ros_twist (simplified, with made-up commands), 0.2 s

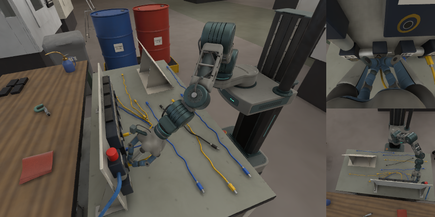R 738 290 98, 72 -1 -70, -51 -70 -50, 0, tips 0 -5 157, 10 0 158, 0 14 160, -15 0 160. Base. Camera 692 653 632, -18 -74 -65, -96 28 -6

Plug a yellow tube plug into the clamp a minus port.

twist: {linear: {x: -0.008, y: 0.001, z: 0.002}, angular: {x: 0.00, y: 0.00, z: 0.00}}
gripper: {position: 0.000}
thumb: {thumb_x: 0.000, thumb_y: -0.016, thumb_z: 0.014}
index: {index_x: 0.019, index_y: 0.000, index_z: 0.024}
middle: {middle_x: 0.000, middle_y: 0.020, middle_z: 0.025}
ring: {ring_x: -0.019, ring_y: 0.000, ring_z: 0.021}
cmd_vel: {linear: {x: 0.002, y: 0.000}, angular: {z: 0.00}}
